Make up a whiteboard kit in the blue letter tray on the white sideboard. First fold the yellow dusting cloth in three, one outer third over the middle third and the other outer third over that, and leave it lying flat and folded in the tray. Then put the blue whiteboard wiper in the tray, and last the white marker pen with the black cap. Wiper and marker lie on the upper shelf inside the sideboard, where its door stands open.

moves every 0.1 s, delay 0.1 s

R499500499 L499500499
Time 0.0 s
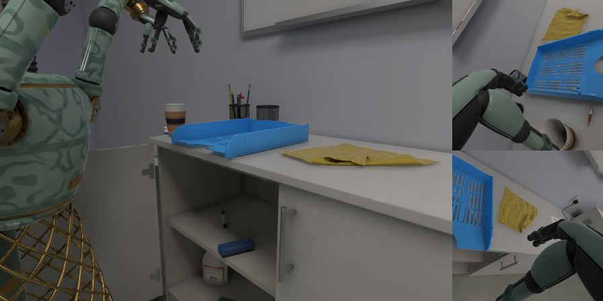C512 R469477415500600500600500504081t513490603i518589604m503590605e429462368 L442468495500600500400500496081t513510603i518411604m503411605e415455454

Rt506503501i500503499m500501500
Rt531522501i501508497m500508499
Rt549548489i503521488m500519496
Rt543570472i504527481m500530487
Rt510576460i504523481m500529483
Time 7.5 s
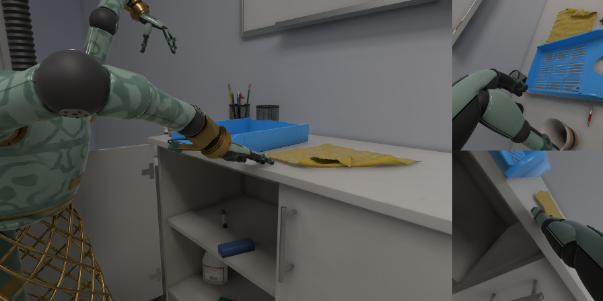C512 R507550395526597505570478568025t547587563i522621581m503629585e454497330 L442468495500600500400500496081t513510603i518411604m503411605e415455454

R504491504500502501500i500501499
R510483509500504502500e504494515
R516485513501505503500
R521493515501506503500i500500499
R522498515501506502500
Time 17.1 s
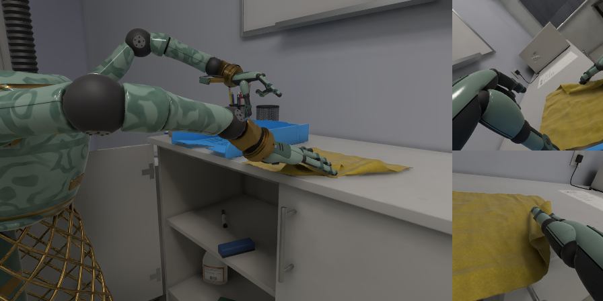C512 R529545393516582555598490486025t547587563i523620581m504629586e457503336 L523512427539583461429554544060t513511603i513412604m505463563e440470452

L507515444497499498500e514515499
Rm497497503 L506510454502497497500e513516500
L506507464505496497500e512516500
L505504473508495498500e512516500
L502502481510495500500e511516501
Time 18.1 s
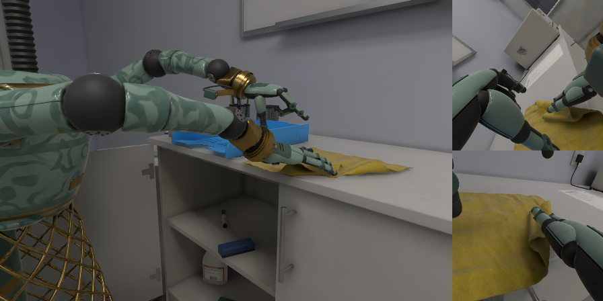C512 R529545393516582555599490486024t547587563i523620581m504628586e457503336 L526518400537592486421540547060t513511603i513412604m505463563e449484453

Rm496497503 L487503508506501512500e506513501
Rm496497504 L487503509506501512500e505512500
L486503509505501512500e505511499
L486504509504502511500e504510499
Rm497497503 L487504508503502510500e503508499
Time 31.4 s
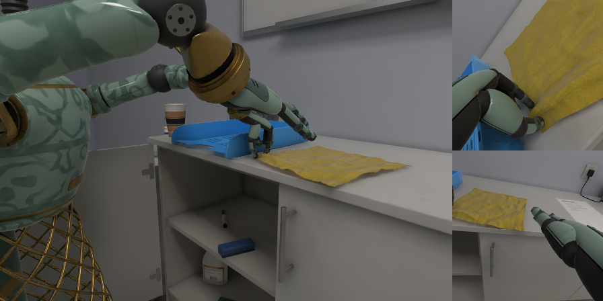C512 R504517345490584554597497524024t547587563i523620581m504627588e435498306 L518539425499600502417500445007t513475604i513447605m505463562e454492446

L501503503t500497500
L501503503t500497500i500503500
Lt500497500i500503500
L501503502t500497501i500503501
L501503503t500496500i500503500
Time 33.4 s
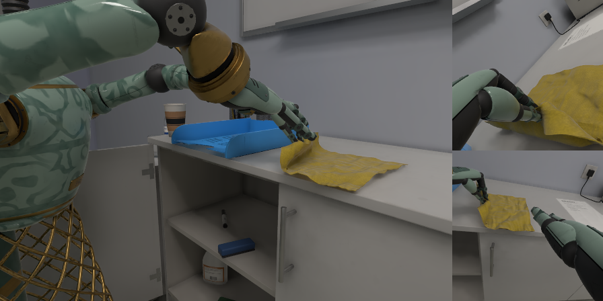C512 R504517345490584554597497524024t547587563i523620581m504627588e434498306 L536528400545589492411543485000t513466606i515454606m505463556e454494438

L503517491496503499500m500500498
L500519495495503500500m500500498
L499519498495502501500
L498511500m500499499
Lm500499499
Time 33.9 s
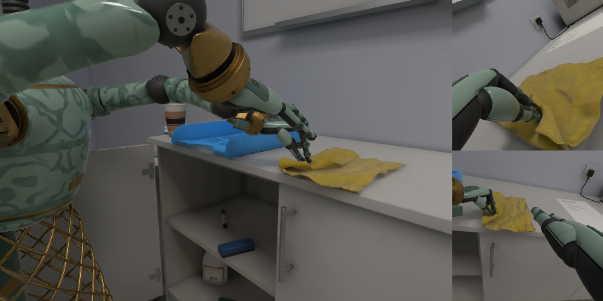C512 R504517345490584553597497524024t547587563i523620581m504627588e434498306 L538536396544588484410542485000t513466606i515454606m505463554e455500437

hold
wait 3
L497500502
hold
hold
hold
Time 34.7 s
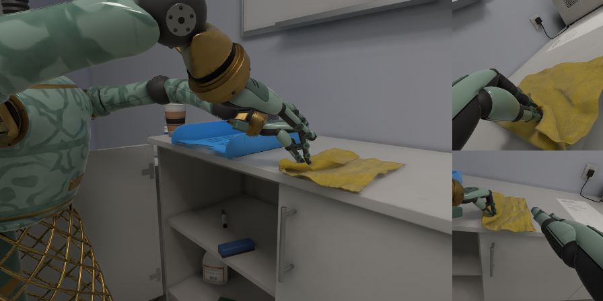C512 R504517345490584554597497524024t547587563i523620581m504627588e434498306 L537536396544588484410542485000t513466606i515454606m505462553e455499437

L498499501499501500500t501485495i501516494m500500501
L498499501498501500500t500499498i499503498m500501504
L498499501498501499500t500513499i498487500m500499506
L498498501497501499500t500516498i498484499m500501508
L499498500496502499500t500517498i498483498
L499499499495503499500t500509499i499492499
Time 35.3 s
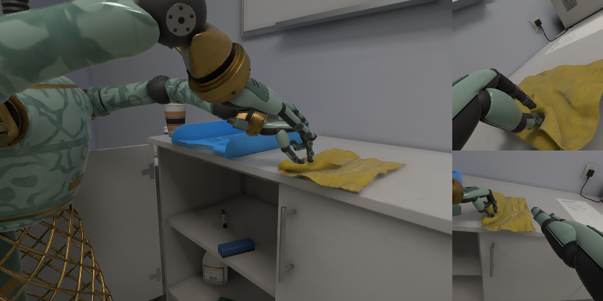C512 R504517345490584554597497524024t547587563i523620581m504627588e434498306 L538536396544587480410542486012t513477605i513443606m506463560e455499438

L500499499492504499500i500498500
L501499499489505498500
L501499497487506497500
L502498496486506498500
L502495497487506498500
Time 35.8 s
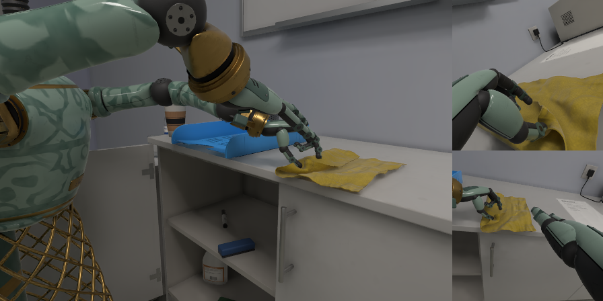C512 R504517345490584554597497524024t547587563i523620581m504627588e434498306 L540535393544580460410542486020t513483604i513438605m505464562e456502443

L501489498488505497500
L499480499492504498500
L498474500
L497482500
L496494500
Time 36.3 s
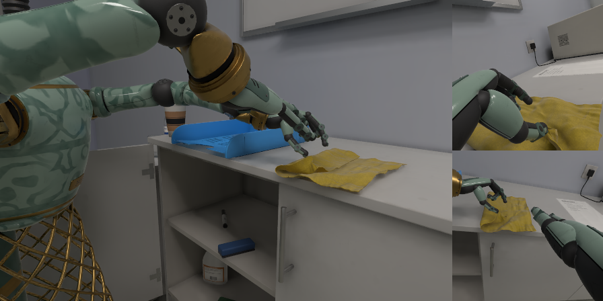C512 R504517345490584554597497524024t547587563i523620581m504627588e434498305 L541525391543572446411542486020t513483604i513438605m505464562e455500443

hold
hold
hold
hold
L496501501
L495501501
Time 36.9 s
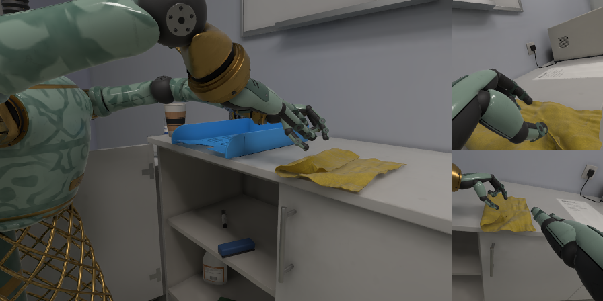C512 R504517345490584554597497524024t547587563i523620581m504627588e434498305 L541525391543572446411543486020t513483604i513438605m505464562e455500443

hold
hold
hold
L500503506497493500500t500502500i500498500
L503504510495486499500
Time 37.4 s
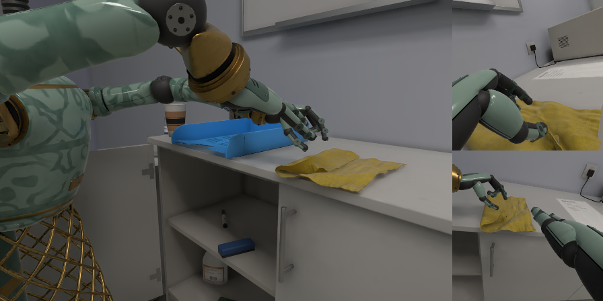C512 R504517345490584554597497524024t547587563i523620581m504627588e434498305 L541526392545572447411542482020t513484604i513438605m505464562e455500444

L505504511495484498500
L505504510495485498500
L504504510494485498500
L503505509494486499500
L501508506493489502500
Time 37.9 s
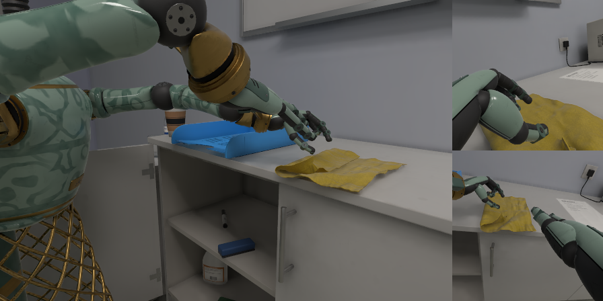C512 R504517345490584554597497524024t547587563i523620581m504627588e434498306 L546528397561565455422541453022t512485604i513436605m505464562e456504440

L497511503493492504500
L493513500492496506500
L491514498492499508500
L489513497492500509500
L488512496493500509500e500507502
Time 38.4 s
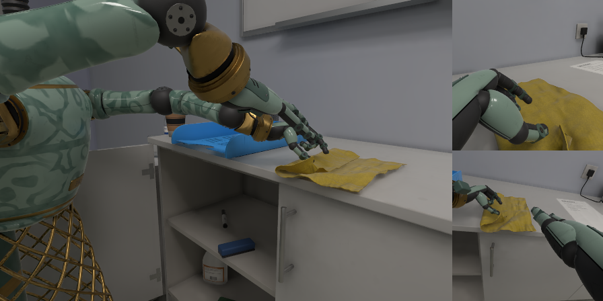C512 R504517345490584554597497524024t547587563i523620581m504627588e434498306 L544535396556566449421523443022t512485604i513436605m505464562e456507439

L488510496495500509500
L488508496495500509500
L488507496495500509500
L488507497497500509500
L487504506502500508500
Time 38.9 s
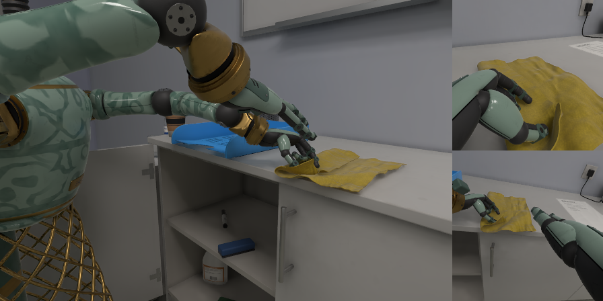C512 R504517345490584554597497524024t547587563i523620581m504627588e434498306 L538540393545570444419504441022t514484604i513436605m505464562e456507440

L485501515507501507500
L484500520510501507500t498501501
L485500521511501507500t497501501
L485500520511501508500
L485500520511501508500t495501500
